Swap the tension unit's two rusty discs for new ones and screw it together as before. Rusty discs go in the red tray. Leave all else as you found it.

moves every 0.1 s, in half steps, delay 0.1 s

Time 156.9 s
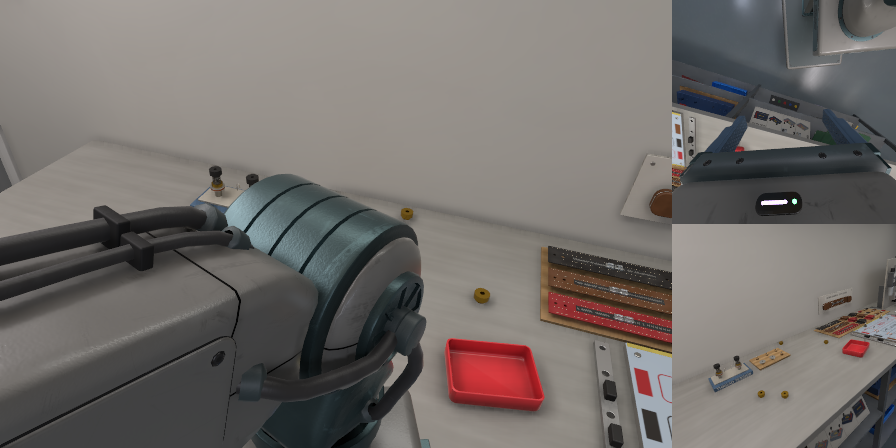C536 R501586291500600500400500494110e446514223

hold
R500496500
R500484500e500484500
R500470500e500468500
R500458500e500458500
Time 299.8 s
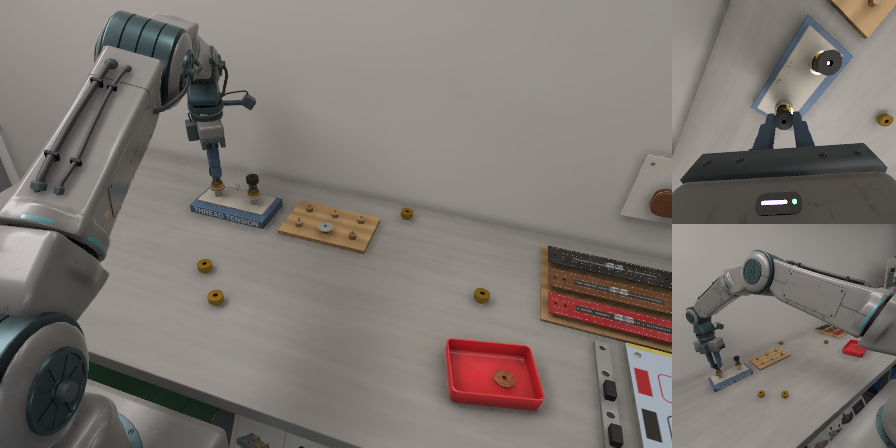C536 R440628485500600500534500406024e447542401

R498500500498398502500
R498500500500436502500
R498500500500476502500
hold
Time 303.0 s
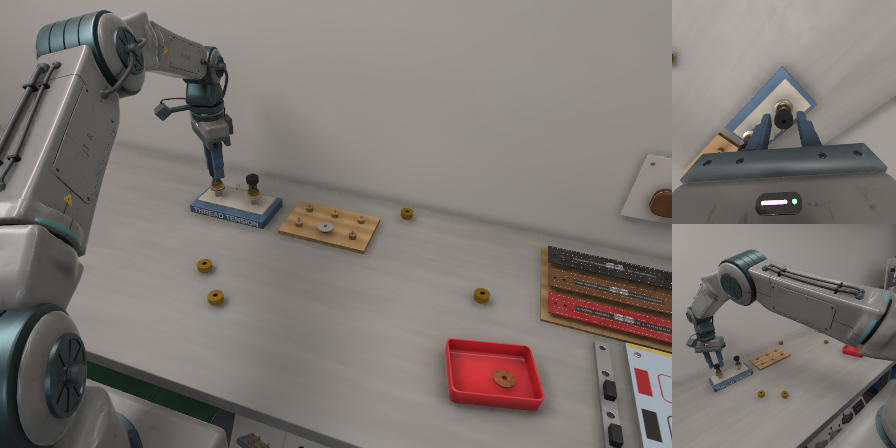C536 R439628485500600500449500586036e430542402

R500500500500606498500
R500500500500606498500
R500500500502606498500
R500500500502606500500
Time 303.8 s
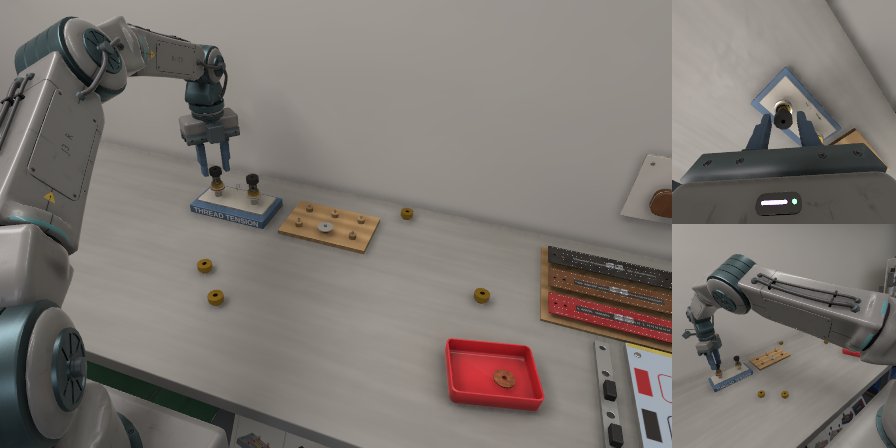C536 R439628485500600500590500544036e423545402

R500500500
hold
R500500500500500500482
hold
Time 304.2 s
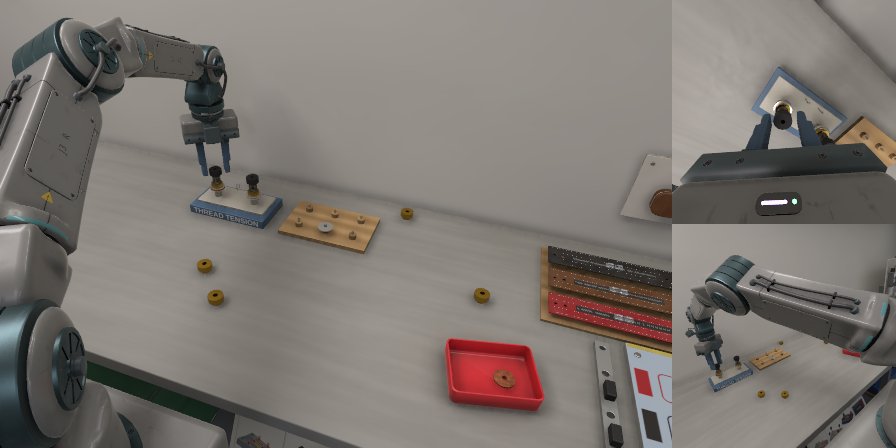C536 R439628485500600500594500535036e422546402

hold
hold
R502500500500476500500
R502500500500434502500
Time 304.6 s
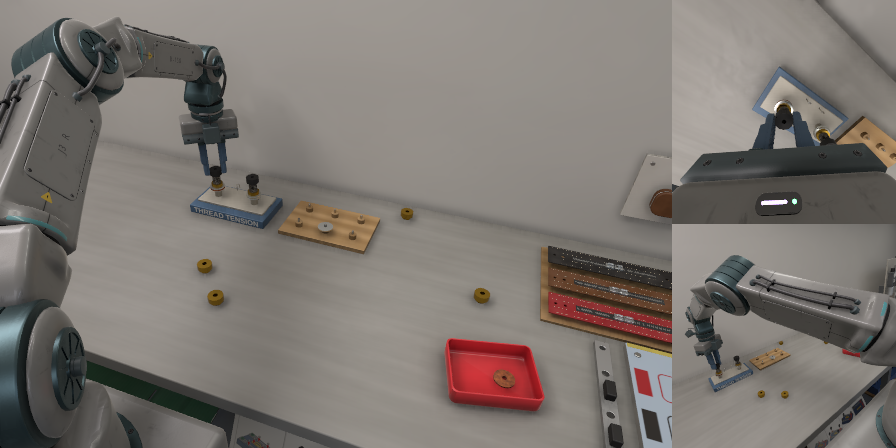C536 R439628485500600499593500537024e422546402

R502500500500404502500
R502500500500396502500
R502500500500396502500
R502500500498394502500
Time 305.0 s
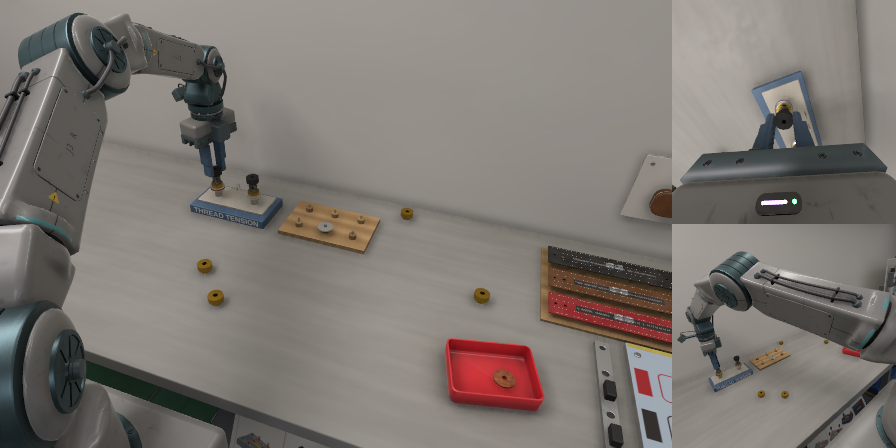C536 R439628485500600500549500587024e425544402

R502500500498394500500
R502500500498394500500e512496499
R502500500498394502500
R502502500498394502500
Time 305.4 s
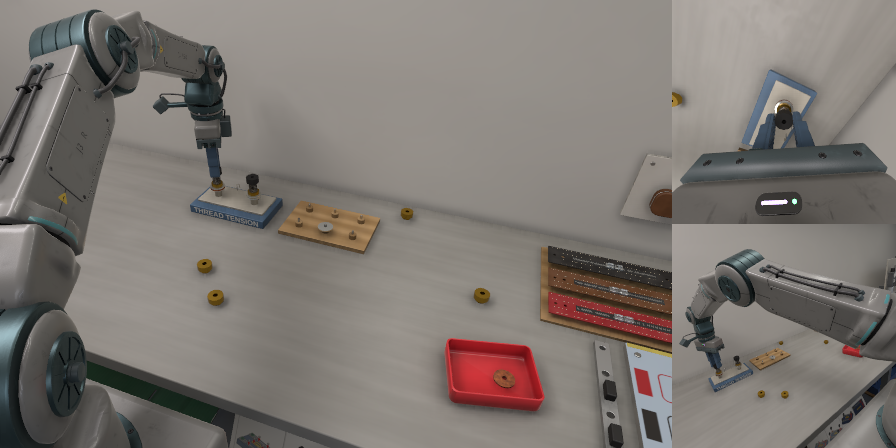C536 R439627485500600500473500596024e428542402

R502502500498394502500
R502502500500394500500
R502502500500394500500
R500502500498394502500
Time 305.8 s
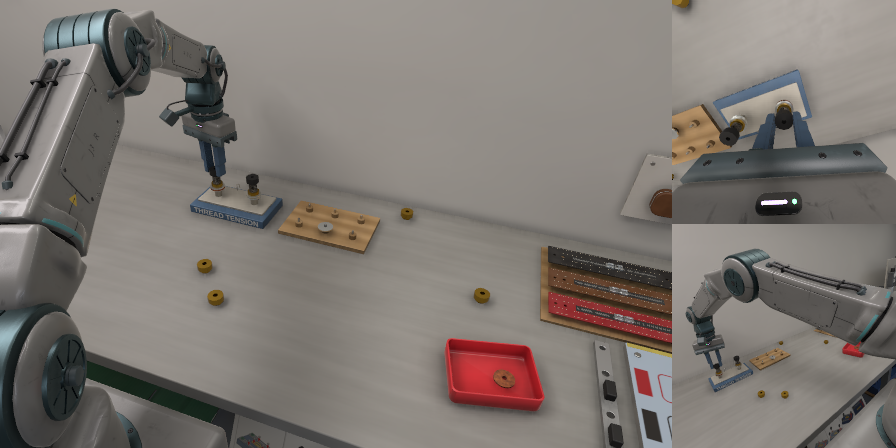C536 R439627485500600500418500557024e432541402

R500502500498394502500
R500502500500394502500
R500502500500394502500
R500502500500394502500
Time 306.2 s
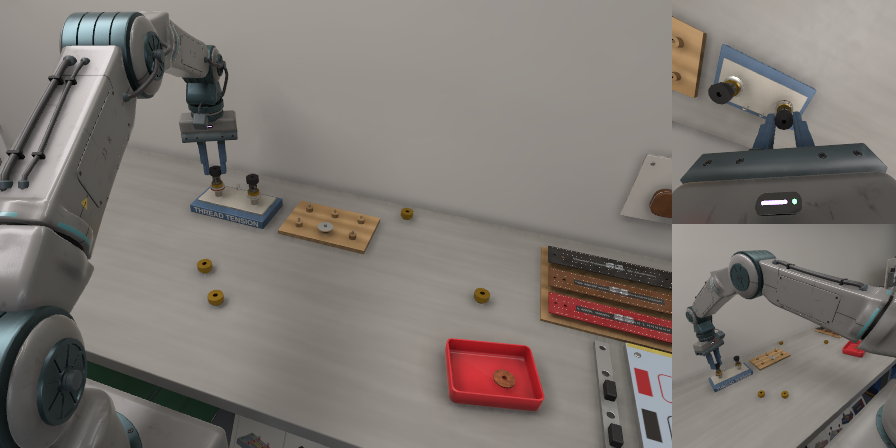C536 R439627485500600500404500472024e437541402

R500502500500396502500
R500502500498396502500
R500502500498394502500
R498502500500394502500
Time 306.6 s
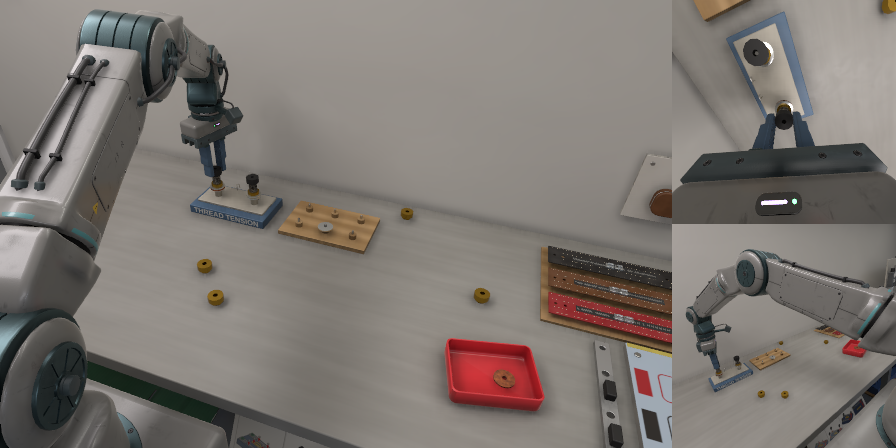C536 R440627485500600500443500418024e441541401

R498502500500394502500
R498502500498394502500
R498502500498394502500
R498502500498394502500
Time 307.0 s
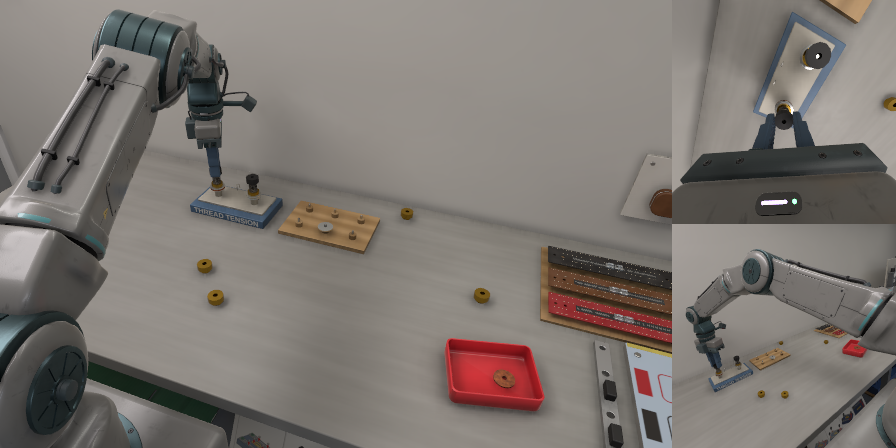C536 R440627485500600500527500404024e446542401

R498502500500394502500
R498502500500394502500
R498502500498418502500
R498502500500460502500
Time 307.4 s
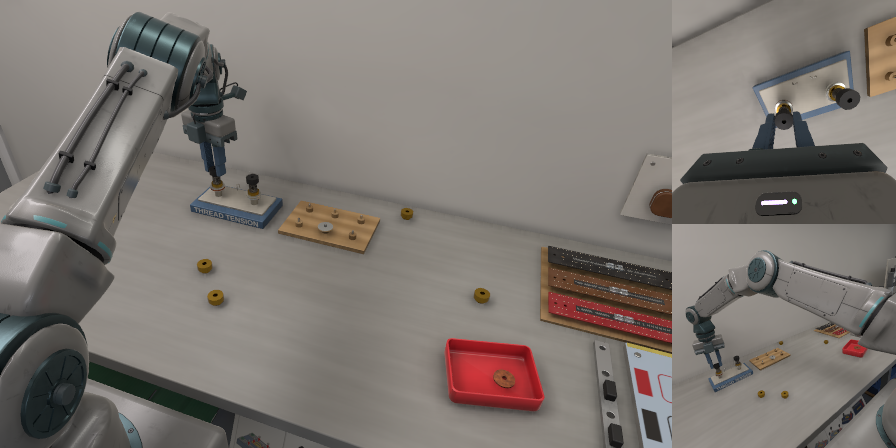C536 R440627485500600500586500450024e450543401

hold
hold
R498502500500500500511
hold
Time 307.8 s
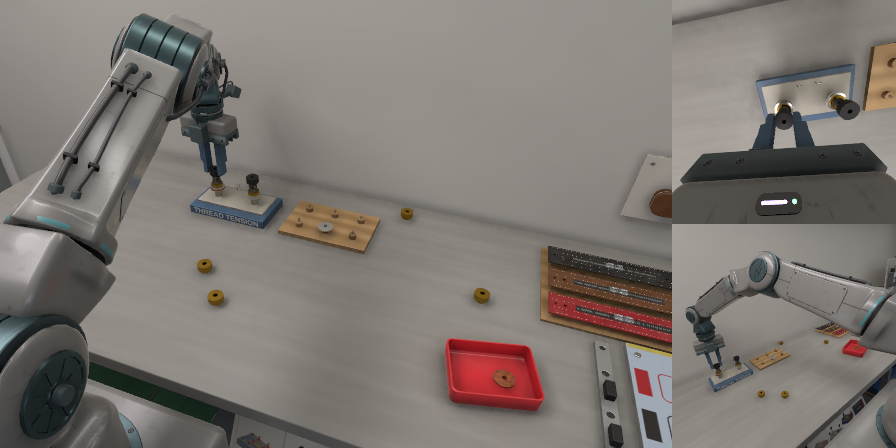C536 R440627485500600500591500459024e450544401

R498502500
hold
R500500500500508502500
R500500500500544500500
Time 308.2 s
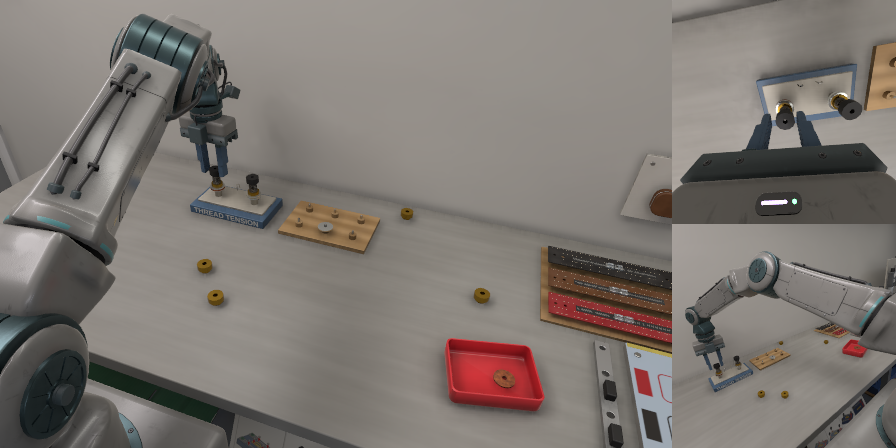C536 R439627485500600500591500458035e450544401

R502500498500584500500
R500498500500602498500
R500498500500606498500
R500500500500606498500
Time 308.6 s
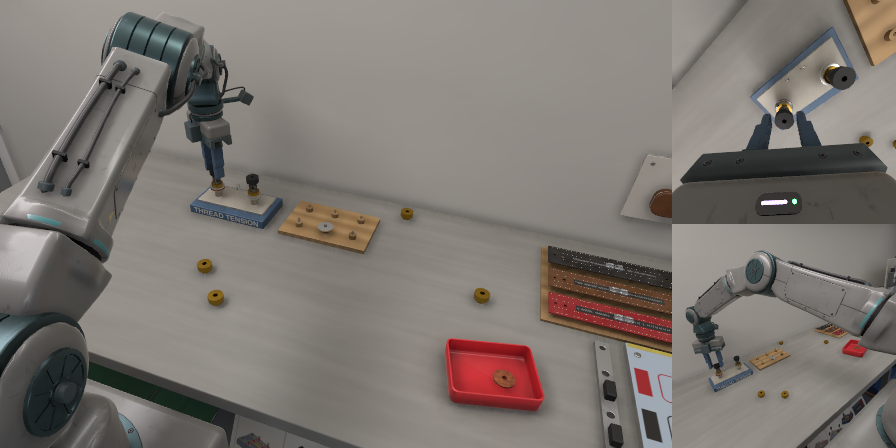C536 R439627485500600500551500414035e448543402

R500500498500606500500e474494499
R502500500502606500500
R500498500502604498500
R500498500500604498500
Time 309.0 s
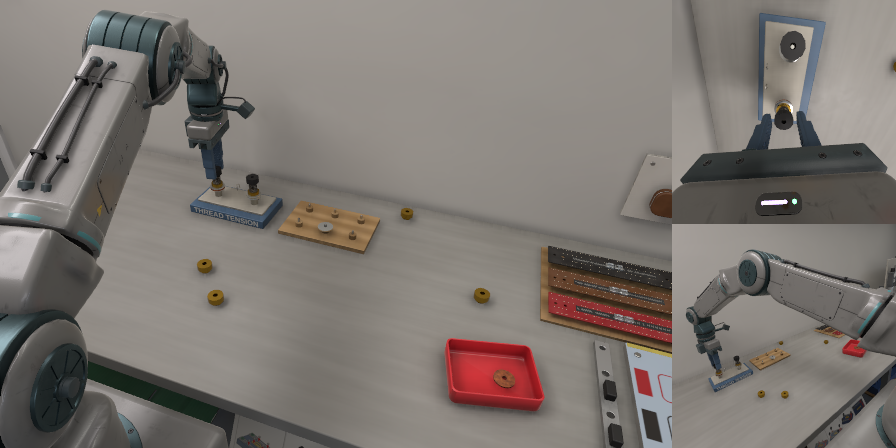C536 R439628485500600500485500401035e443542401

R502500500500606500500
R500500500500606500500
R502500500500606500500
R500500500500606498500
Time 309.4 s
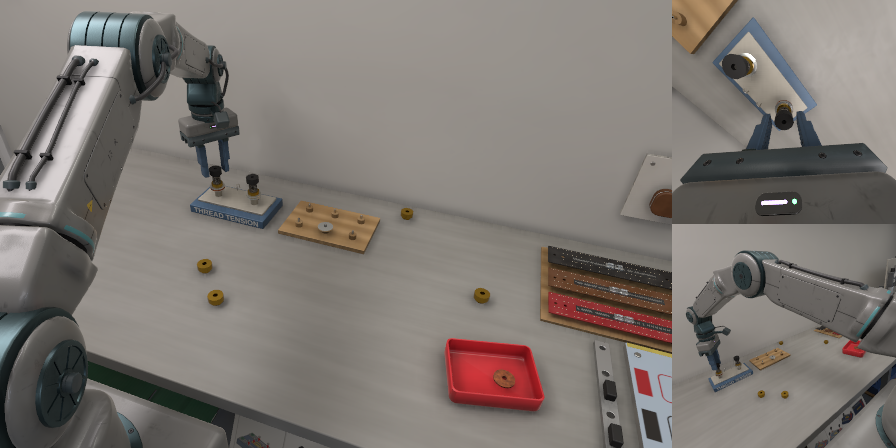C536 R439627485500600500414500449035e439541401

R500500500500606498500
R500500500500606500500
R502500498500606500500
R502500498500604498500
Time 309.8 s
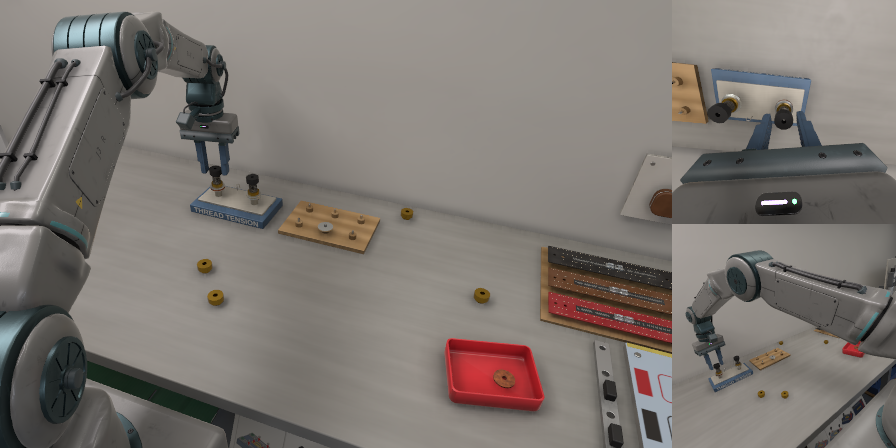C536 R439627485500600500401500515035e435542402

R500498500500604498500
R500498500502606500500
R502500500502606500500
R500500500500606498500
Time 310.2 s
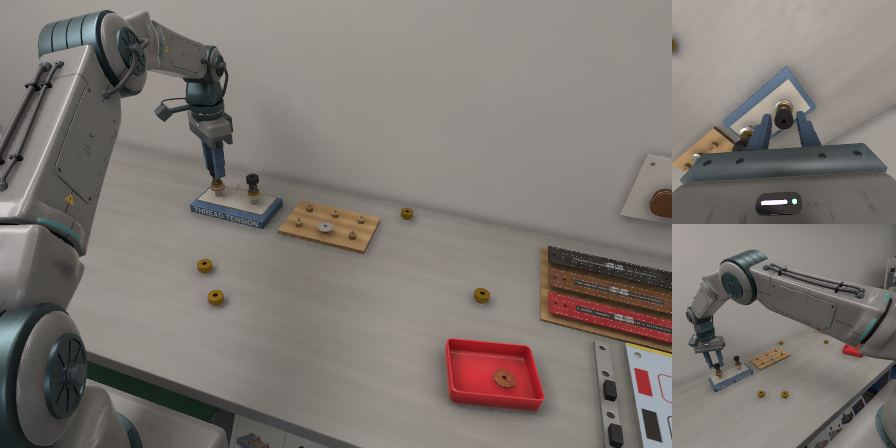C536 R439627485500600500441500580035e431542402

R498500500500606498500
R500500500502606500500
R502498500502606500500
R502500500500606500500
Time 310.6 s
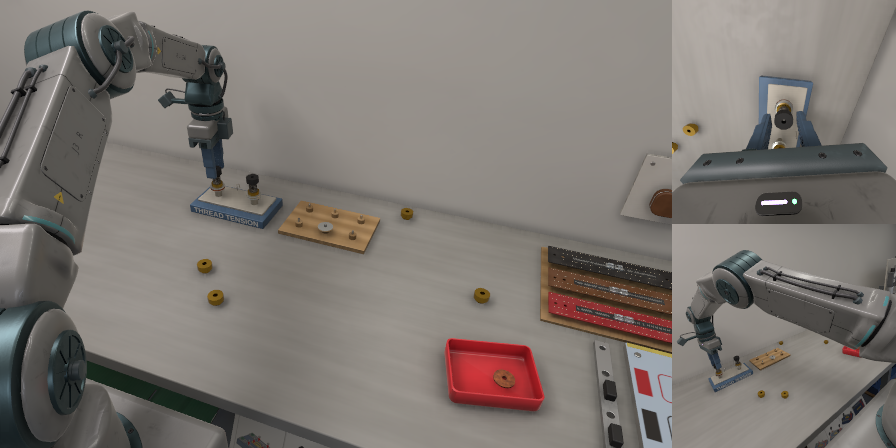C536 R439627485500600500525500597035e427543402

R500500500500604500500
R500500500500604498500
R500498500500598498500
R500500500500562500500
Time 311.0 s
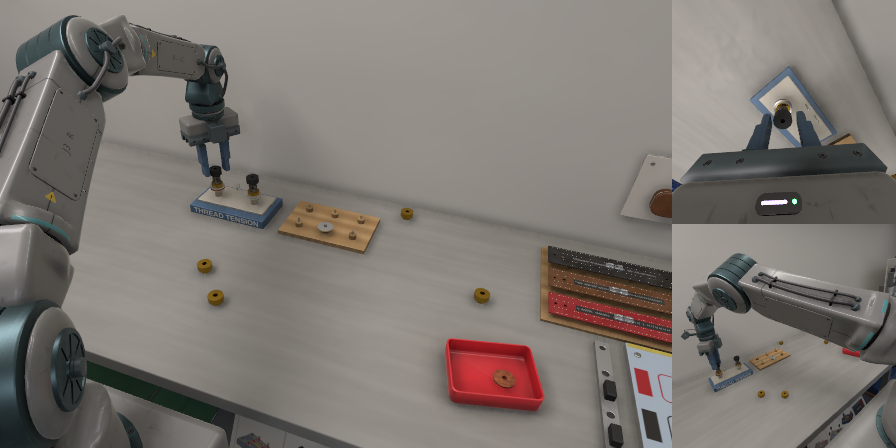C536 R439627485500600500585500552035e424545402

R500500500500524500500
hold
hold
R500500498500498500483
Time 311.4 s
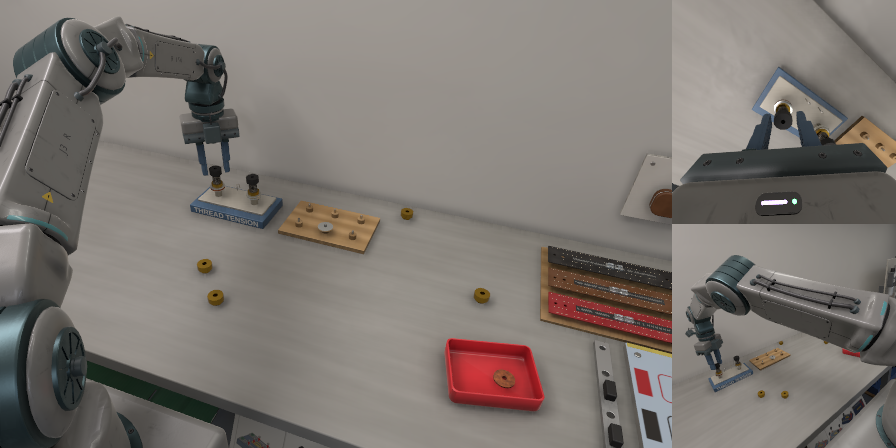C536 R439627485500600499594500535035e422546402

hold
hold
hold
R502500500500494500500
R502500500500456500500
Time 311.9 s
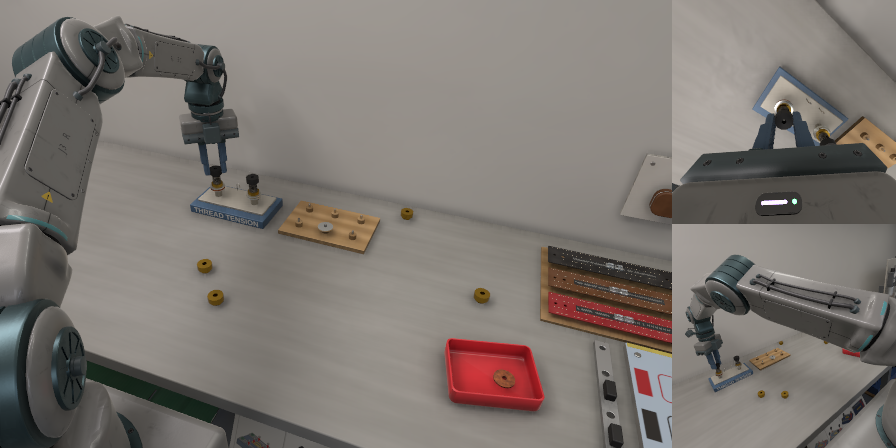C536 R439627485500600499594500535024e422546402

R502500500500418500500
R502500500500398500500
R502500500500394502500
R502500500500394502500
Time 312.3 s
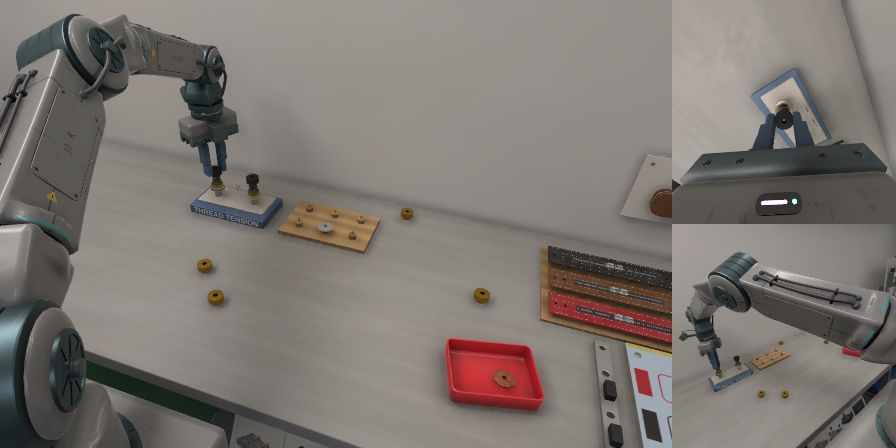C536 R439627485500600500565500576024e424544402

R502500500498396502500e514498499
R502500500498394500500
R502500500498394500500
R502500500498394502500
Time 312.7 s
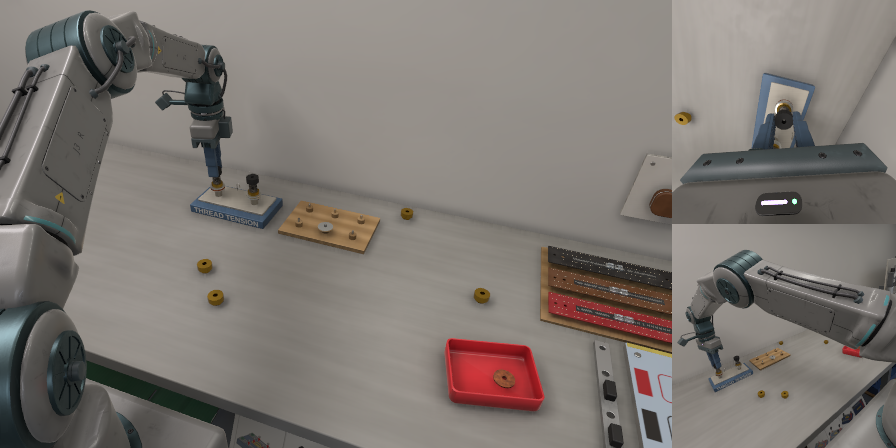C536 R439627485500600500492500600024e428543402

R500500500498394502500
R500500500500394502500
R500500500500394500500
R500502500500394500500
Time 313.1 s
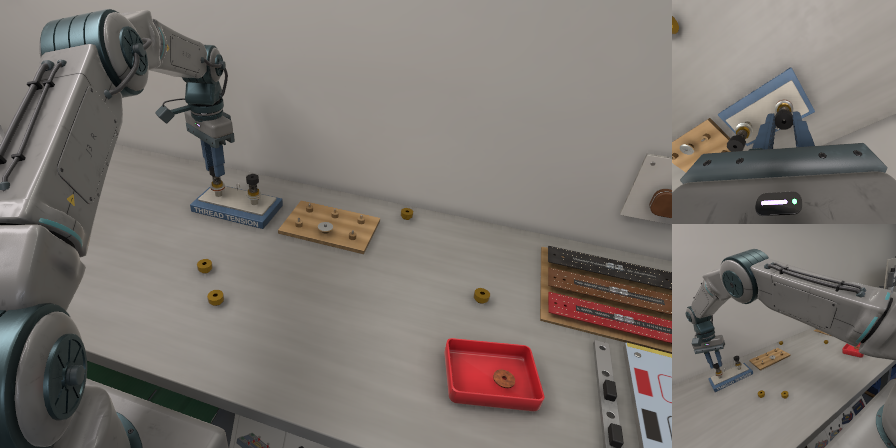C536 R439627485500600500424500565024e432542402

R500502500498394502500
R500502500498394502500
R500502500500394502500
R500502500500396502500
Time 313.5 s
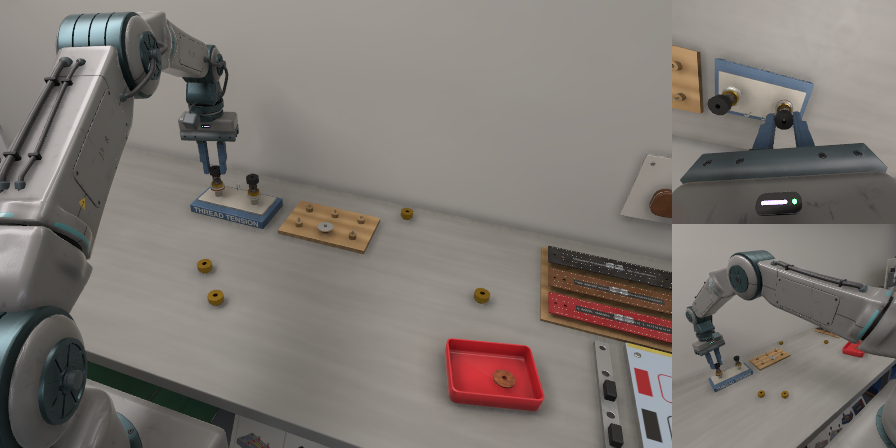C536 R439627485500600500400500501025e436541402

R500502500500396502500
R500502500500394502500
R500502500498394502500
R498502500498394502500
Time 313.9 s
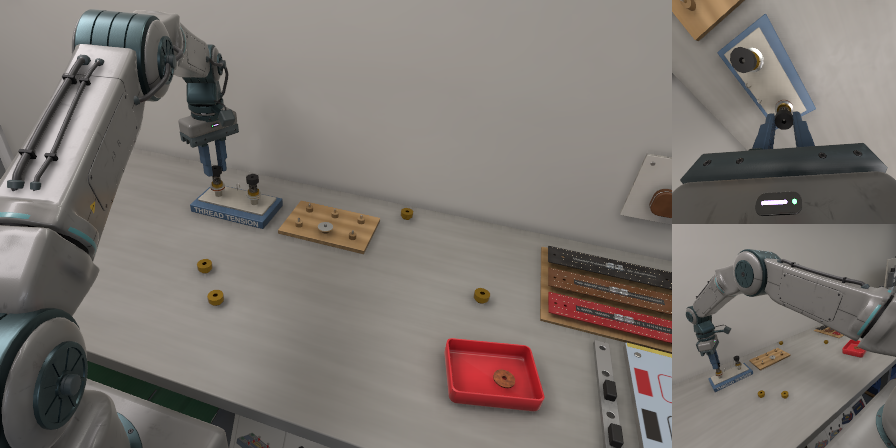C536 R440627485500600500435500424024e441541401

R498502500500394502500
R498502500500394502500
R498502500498394502500
R498502500498394502500
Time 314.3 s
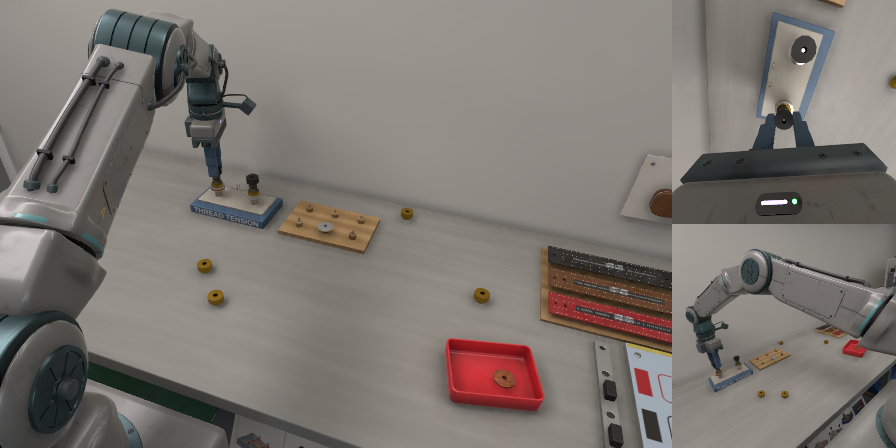C536 R440627485500600500508500400024e445542401

R498502500498394502500
R498502500500394502500
R498502500500402502500
R498502500500438502500
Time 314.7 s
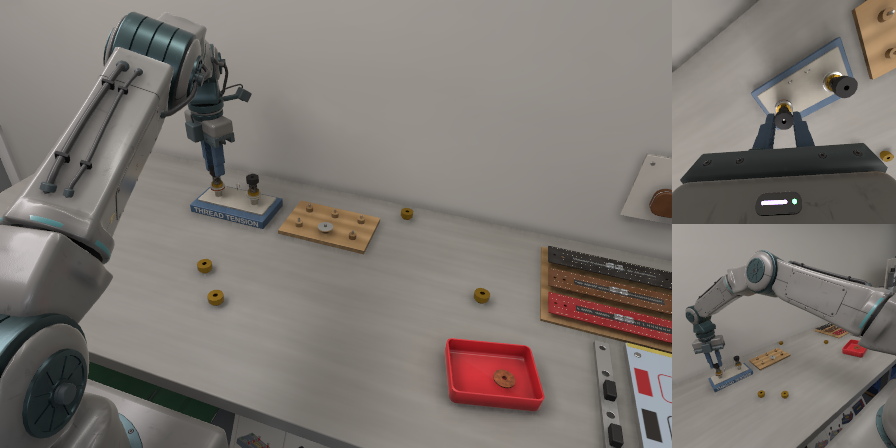C536 R440627485500600500576500435024e449543401

hold
hold
hold
R498502500500500502512
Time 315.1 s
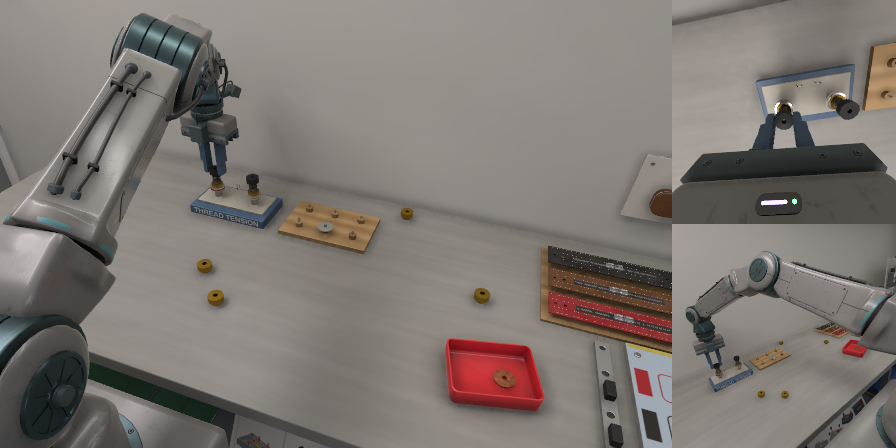C536 R440627485500600500591500459024e450543401

hold
hold
hold
R500498500500524500500
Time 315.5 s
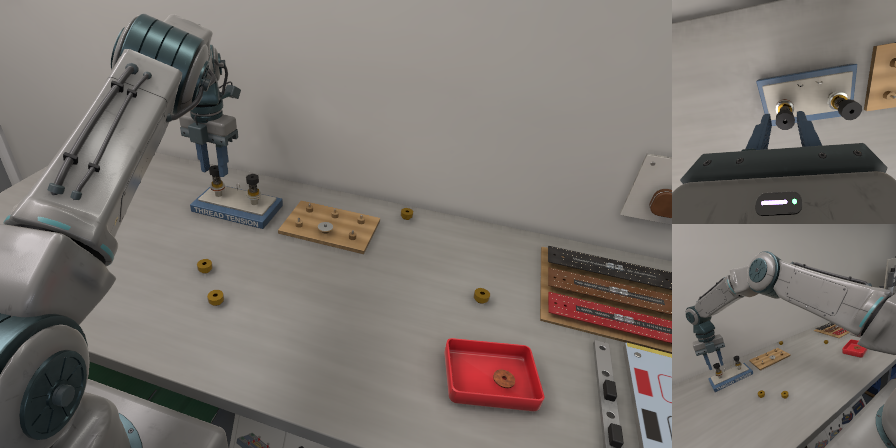C536 R439627485500600500591500459036e450544401

R500500500500566500500
R500500500500596498500
R500500498500604498500
R500498500500606500500e474492499
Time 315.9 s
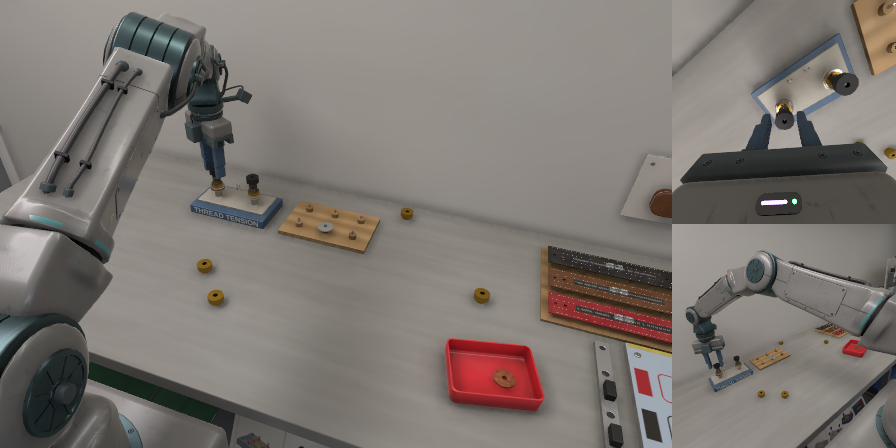C536 R439627485500600500559500420036e448543401

R500498500500606500500
R500498500500606498500
R500500500500606498500
R502500500500606500500
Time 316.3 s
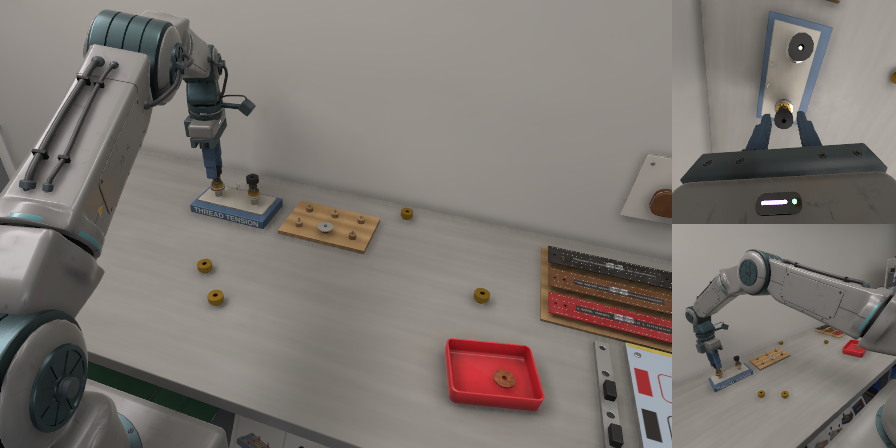C536 R439627485500600500485500401036e443542401

R500500500500604500500
R502500498500604498500
R500500498500606498500
R500500500500606498500
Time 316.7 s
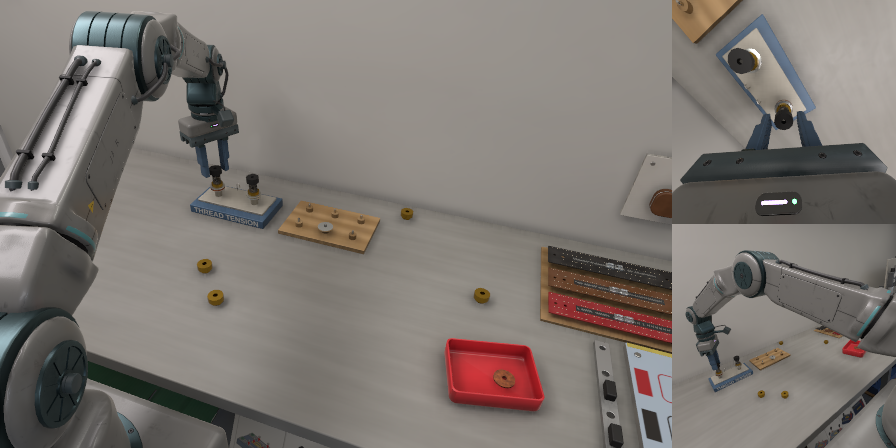C536 R439627485500600500420500440036e439541401

R500500500500606500500
R502500500502606500500
R502498500502606498500
R500498500500606498500
